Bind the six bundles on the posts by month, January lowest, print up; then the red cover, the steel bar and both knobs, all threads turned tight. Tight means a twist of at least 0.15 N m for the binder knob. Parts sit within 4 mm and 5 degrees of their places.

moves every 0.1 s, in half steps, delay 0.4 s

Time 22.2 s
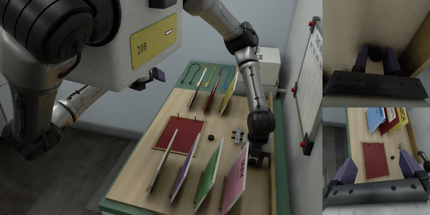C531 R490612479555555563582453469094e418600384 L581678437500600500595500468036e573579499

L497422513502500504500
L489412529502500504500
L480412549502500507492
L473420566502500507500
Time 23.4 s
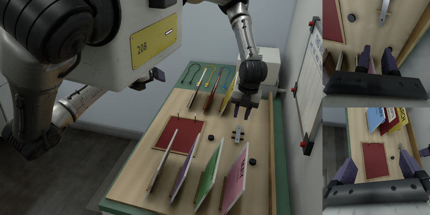C531 R490612479555555563583453469094e418600384 L571640464491600503594510468028e567547526

L462482601502500507500
L461486603504500508500
L461490603504498508500e468446510
L462494601504500508500
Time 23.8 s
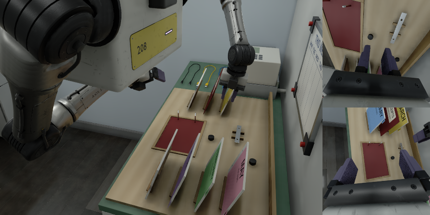C531 R490612479555555563583453469094e418600384 L563634483485599505594515468028e559529535

L462496601504500508500
L464500597504500508500
L466504588504500508500
L473508566504500508500
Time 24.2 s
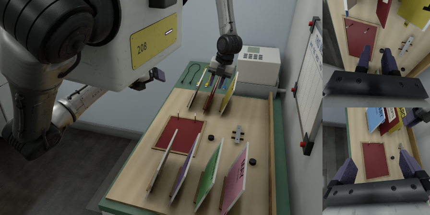C531 R490612479555555563583453469094e418600384 L554631508479598507593522469028e551514538

L485510543502500507500
L493508520
hold
hold
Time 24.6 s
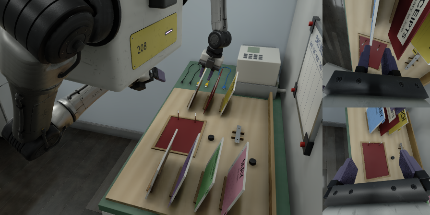C531 R490612479555555563583453469094e418600384 L546631528473596509591528470028e549507538

hold
hold
L494516501
L490534502
L485550503
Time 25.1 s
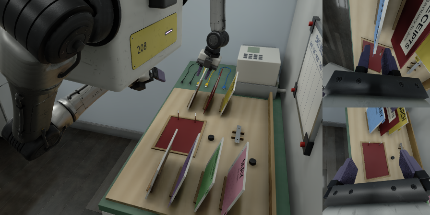C531 R490612479555555563582453469094e418600384 L544633532471595510590531470028e550508538

L483554504500500500472
L486546504
L489534504
L496518502
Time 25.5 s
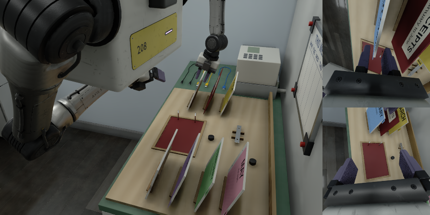C531 R490612479555555563583453469094e418600384 L543638533471595510590531470028e551511538

hold
L500500500
hold
hold
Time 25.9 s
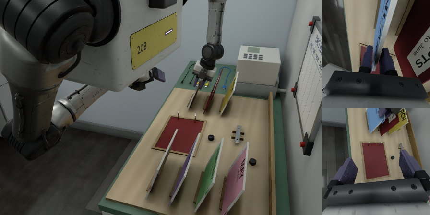C531 R490612479555555563583453469094e418600384 L540647533471595510590531470014e554521538

L504480498
L508460494502500501500
L509438479504500511500
L506426458506500521500
L501428439508500528500
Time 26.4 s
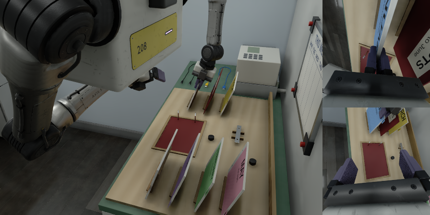C531 R490612479555555563582453469094e418600384 L540647533471595510590531470006e554522538

L495438428509500533500
L488450420507500535500
L487460416506502536500
L482474412508502538500
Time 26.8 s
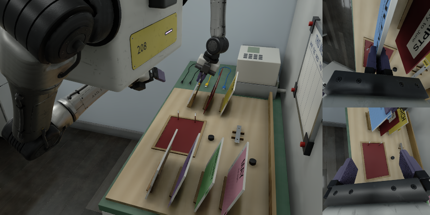C531 R490612479555555563582453469094e418600384 L541637530466593511588536470006e552512538

L480488411508502538500
L476502410506502536500
L475516411506502534500
L472532415507502535500
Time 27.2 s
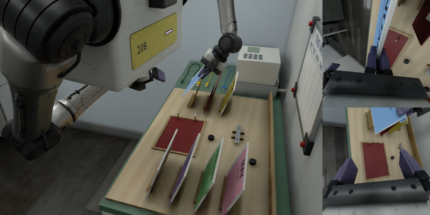C531 R490612479555555563582453469094e418600384 L540623511441579517574561473006e553513537

L470546418506502536500e535626448
L470558423506502536500
L474566431507504535500
L475572443507504535500
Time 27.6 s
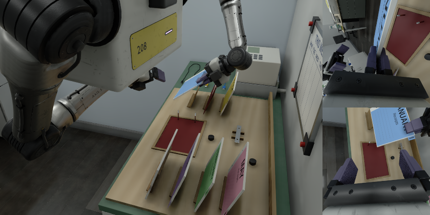C531 R490612479555555563582453469094e418600384 L535623492423560522555580476006e560533534

L478574451507504532500
L482572462508504530500
L486566473507504529500
L494550485506504521500
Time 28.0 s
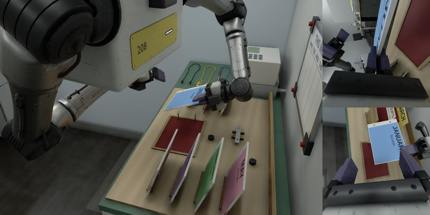C531 R490612479555555563582453469094e418600384 L529635475410535526530593479006e566561521

L498536493507502514500
L500518500
L499504502500500503500
hold
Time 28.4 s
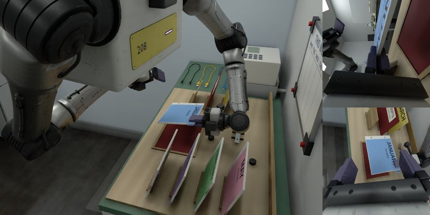C531 R490612479555555563582453469094e418600384 L525651466405510530505598483006e565583504

hold
L500508500503500500500
L498516499
L498518499
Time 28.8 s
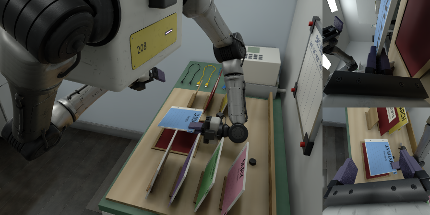C531 R490612479555555563583453469094e418600384 L524656465405504531499599486006e563588499

L500518500
L502524501494500501500
L500528503490500502500
L500526503492500504500
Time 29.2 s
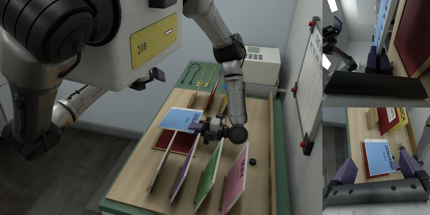C531 R490612479555555563582453469094e418600384 L524657465405503531499599486006e563589498

L500522503492500504500
L502514501
L500504500
hold
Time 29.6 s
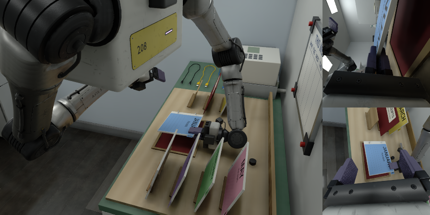C531 R490612479555555563582453469094e418600384 L524663465405504531498598482006e561592495

hold
L500500500504500498540
L500500500507500498540
L502500501510500498540
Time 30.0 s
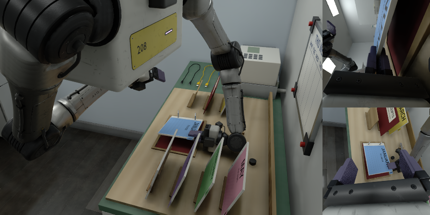C531 R490612479555555563583453469094e418600384 L525666466405503531497598478006e560594493

L500500500510500498540
L500500500510500498538
L500500500507500498500
L500500500507500498500
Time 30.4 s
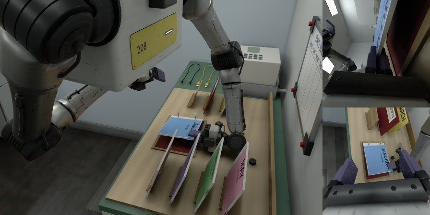C531 R490612479555555563582453469094e418600384 L525666466405504531498598481009e560594493

L500500500508498496500
L509500492507494498500
L518498481503488500500
L519498464500478500500
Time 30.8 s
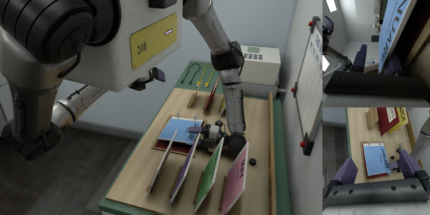C531 R490612479555555563582453469094e418600384 L525666466405504531499599487045e560594493

L512500451499468502500e501500498
L503500437500464500500e497504497
L501494430498466499500e493502502
L511470452496478492500
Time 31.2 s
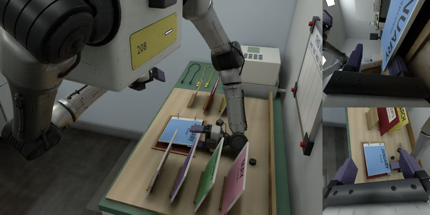C531 R490612479555555563583453469094e418600384 L526666464404504527501600492056e561594492

L527442481494494482500
L539422496495506472500
L540412499494512466472
L535414493494514466500
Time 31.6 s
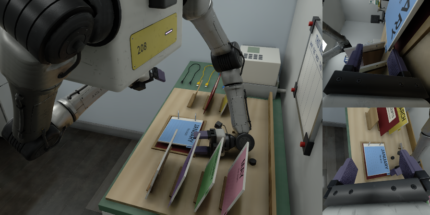C531 R490612479555555563583453469094e418600384 L528665451400504502504600492056e560595492

L533422488496518468500
L528430479498518467500
L524438468500518466500
L514446455500516466500
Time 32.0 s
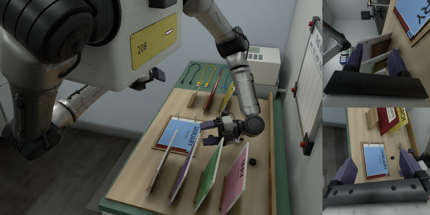C531 R490612479555555563582453469094e418600384 L535650448403523503523597487056e566582503

L507456441500514466500e532494467
L500466425498510465500
L494476410495506465500
L489490397493502465500
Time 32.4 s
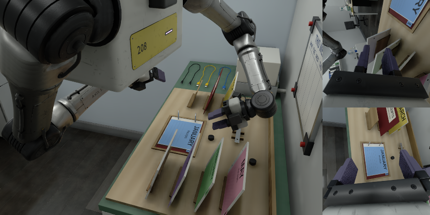C531 R490612479555555563582453469094e418600384 L541634444413547515545588481028e572572507

L487502390491500464500
L486512389491498464500
L486520392490498465500
L489526397490500465500
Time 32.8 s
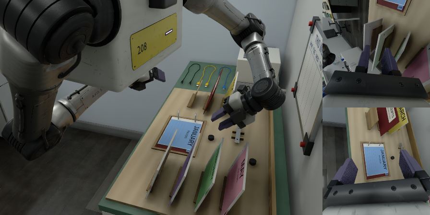C531 R490612479555555563582453469094e418600384 L542626428431569521565572476028e579573497

L493526406491500467500
L495520428492500475500
L497514453496500483500
L498508477
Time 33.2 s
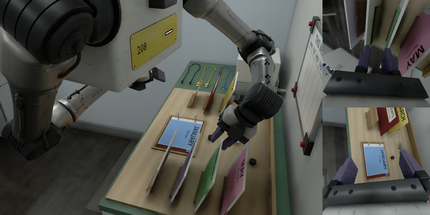C531 R490612479555555563582453469094e418600384 L539628404452586515582550472028e582583476

hold
hold
hold
hold
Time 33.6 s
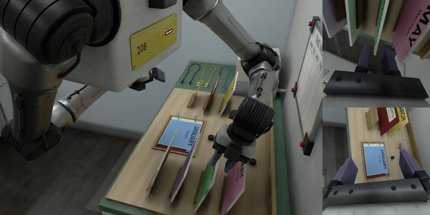C531 R490612479555555563582453469094e418600384 L538633387470595511590532470028e581588459

L496516502498500499500
L489534504
L484548507
L482552506500500500472
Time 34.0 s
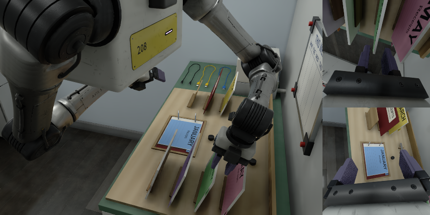C531 R490612479555555563582453469094e418600384 L538633386471595511590531470028e581588458

L486546504
L490534502
L495518503
hold
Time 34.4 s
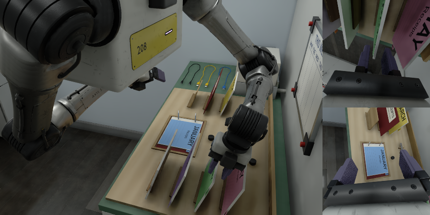C531 R490612479555555563583453469094e418600384 L536640387471595510590531470028e578591459

hold
hold
hold
hold
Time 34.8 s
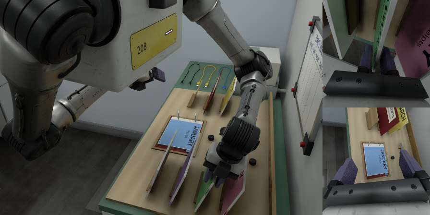C531 R490612479555555563583453469094e418600384 L533647388471595510590531470023e575593459

hold
L504480498
L510458498
L520434501500500503500
L526416509502500507500
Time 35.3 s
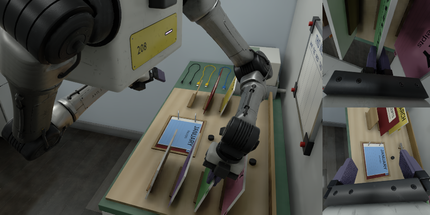C531 R490612479555555563582453469094e418600384 L533647388471595510590531470006e575593459

L532410524504500514500
L536412541506500518500
L535420558506500524500
L531430570508502528500
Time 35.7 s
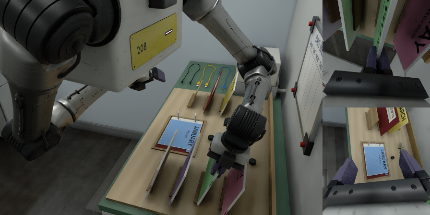C531 R490612479555555563583453469094e418600384 L536636388470595510590532470006e578591460

L525442583509502533500
L517454592507502535500
L508474600507502535500
L497490604509502536500
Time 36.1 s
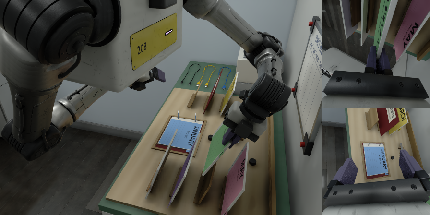C531 R490612479555555563583453469094e418600384 L543618398456589513584546471006e585581469

L485508602510502535500
L476524597507502532500
L470538592507502532500
L467546587508502530500
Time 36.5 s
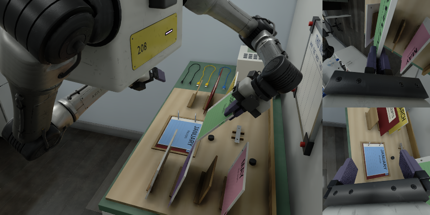C531 R490612479555555563583453469094e418600384 L546610419435574518569568473006e585572489

L465556577507504529500
L462564570505504528500
L460570563505504528500e479520506
L463576557507504526500
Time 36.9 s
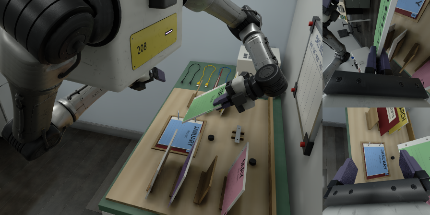C531 R490612479555555563583453469094e418600384 L541616440419554522549584476006e577567506

L466580547508504528500
L467582543508504528500
L473582535508504528500
L481578526507504526500
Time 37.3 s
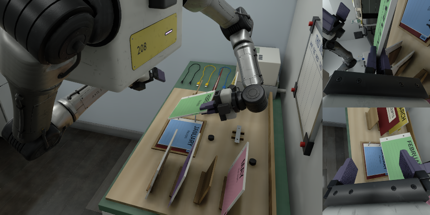C531 R490612479555555563583453469094e418601384 L532630455410534526529593478006e570569512

L488560514506504521500
L495540506505502512500
L500518503
L502504501502500501500
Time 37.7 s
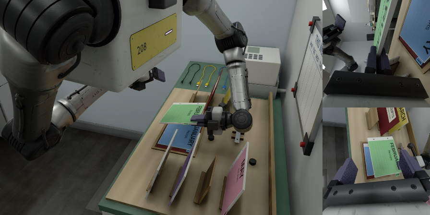C531 R490612479555555563583453469094e418601384 L526648464405512530508598483006e565581506

hold
L500500500
hold
L499506502503502500500
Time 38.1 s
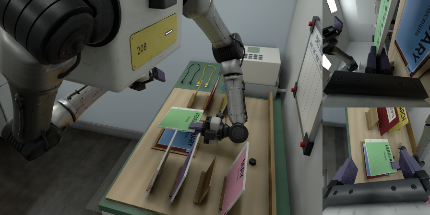C531 R490612479555555563583453469094e418601384 L525656465405504531499599485006e562589500

L497512500
L498516499
L498518499
L500524503499500502500
L500528503496500502500
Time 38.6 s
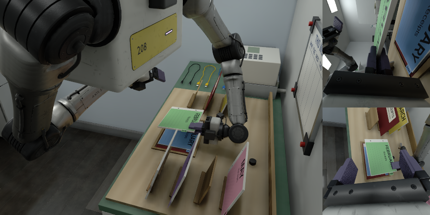C531 R490612479555555563582453469094e418601384 L525656465405504532499599486006e562589499

L499528502496500502500
L502524501496500502500
L502514501
hold
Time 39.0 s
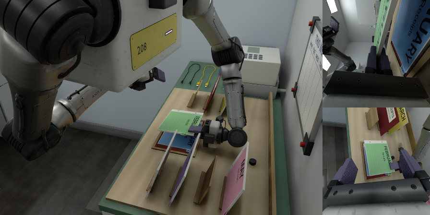C531 R490612479555555563582453469094e418601384 L524661465405504532499599485006e561592496

hold
L500500500503500500540
L500500500506500499540
L500500500507500498540
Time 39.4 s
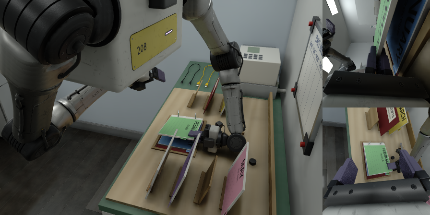C531 R490612479555555563583453469094e418601384 L524666465405503532497598482006e560595493

L500500500507500498540
L500498500507500498537
L500498500507500498500
L500500500507500498500
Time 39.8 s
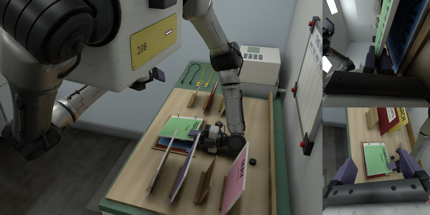C531 R490612479555555563583453469094e418601384 L524666465405503532498599483010e559595493

L503500500
L509500492503494500500
L518500481501486498500
L518500466500476500500
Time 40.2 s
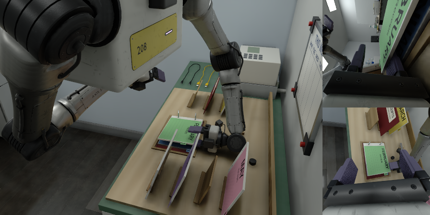C531 R490612479555555563582453469094e418601384 L524666466405503532500599489051e560595493

L512500451500468500500e501500496
L502500434500464500500
L501496430498466499500
L510478454496480492500
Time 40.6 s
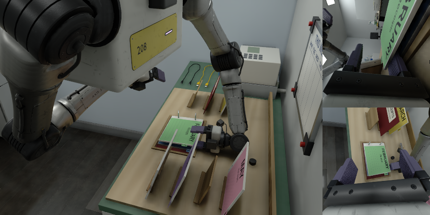C531 R490612479555555563583453469094e418601384 L526666464404503527501600491056e560595493

L526458488495494481500
L539444519495504472500
L542442540493512468472
L545444553494516466500
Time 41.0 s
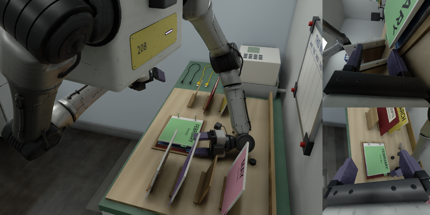C531 R490612479555555563583453469094e418600384 L528665449400504501504600491056e559596492

L548448558497516466500
L553450568498518467500
L555452574498518467500
L558456577500516466500
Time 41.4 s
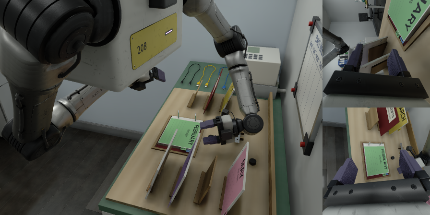C531 R490612479555555563583453469094e418600384 L536653454404526505525596486056e564584504

L560458581500514466500
L564462582498510465500
L564466582497506463500
L563470584494502464500
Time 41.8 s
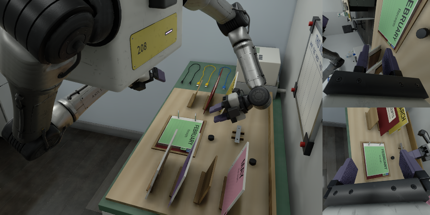C531 R490612479555555563583453469094e418600384 L548642469415550516547586480028e567566517

L562478582491500464500
L562486585491500464500
L561492587491500464500
L556500589490500465500
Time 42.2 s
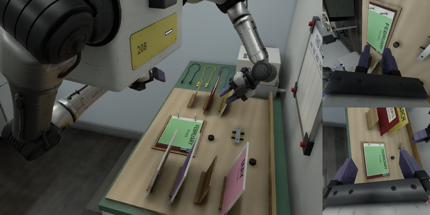C531 R490612479555555563583453469094e418600384 L562634487433572520567570475028e565546528

L552504582490500468500
L538506563495500475500
L525506542496500483500
L513504519498500490500
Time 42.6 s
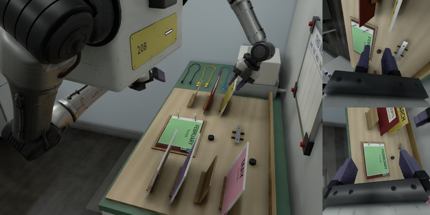C531 R490612479555555563583453469094e418600384 L575632506455588514583547471028e560528534

L505500507
hold
hold
L494518501
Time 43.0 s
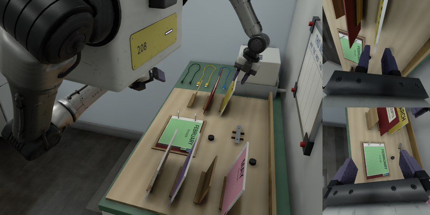C531 R490612479555555563583453469094e418600384 L582633518469595510590532469028e557521536

L487536503
L482550503
L481554505499498502472
L486546504
L489534504500500500500
